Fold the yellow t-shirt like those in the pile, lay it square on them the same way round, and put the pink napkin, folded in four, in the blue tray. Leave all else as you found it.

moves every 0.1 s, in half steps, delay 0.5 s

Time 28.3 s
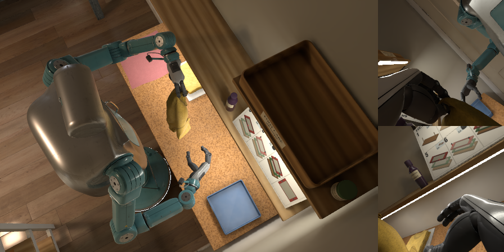C573 R508849329470526592595500531052t515513624i521580626m504580625e435831247 L492803381520587455467550580000t515456622i526446625m504443624e418811434

hold
hold
hold
hold
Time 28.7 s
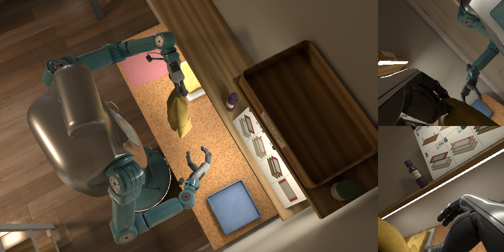C573 R508849329470526592595500531052t515513624i521580626m504580625e435831247 L492803381520587455467550580000t515456622i526446625m504443624e418811434

R500498498 L497500505500496502500
R503498497497498497500 L494500509500492502500
R505496495495498497500 L491500512500486502500
R507496495495496497500 L489500514502484502500
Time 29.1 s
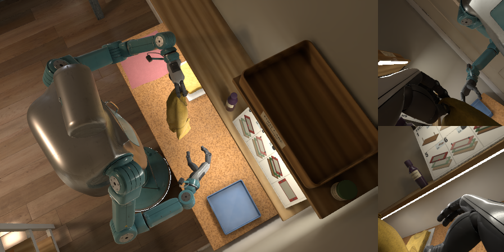C573 R508849329470526592595500531052t515513624i521580626m504580625e435831247 L492803381520587455467550580000t515456622i526446625m504443624e418811434

R508496493493496494500 L488500516501482504500
R508496492493496494500 L488502518501480504500
R508494490491496494500 L487502522501476504500
R510494490491496494500 L485502523501474504500
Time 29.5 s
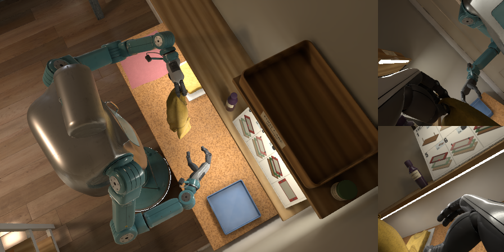C573 R509849329470527592595500531052t515513624i521580626m504580625e435831247 L492804382521587455464550579000t515456622i526446625m504443624e417811435

R510494490491496494500 L485502523501474504500
R512494490489494493500 L485502523501472504500
R512492490490494492500 L484502525501470504500
R513492489490494492500 L482504527503468507500
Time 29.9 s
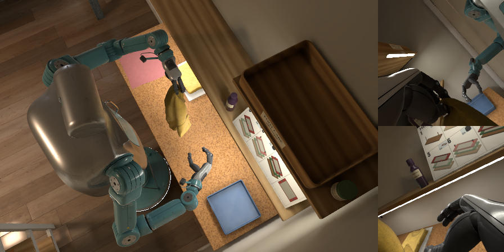C573 R510848328469532589594498534052t515513624i521580626m504580625e438830245 L490804386524588459453548574000t515456622i526446625m504443624e411813438

R513492489488494491500 L481502529503468507500
R513492489488494491500 L481502529503466507500
R513492489489494493500 L481502529501466506500
R513492487487494493500 L481504531501466506500
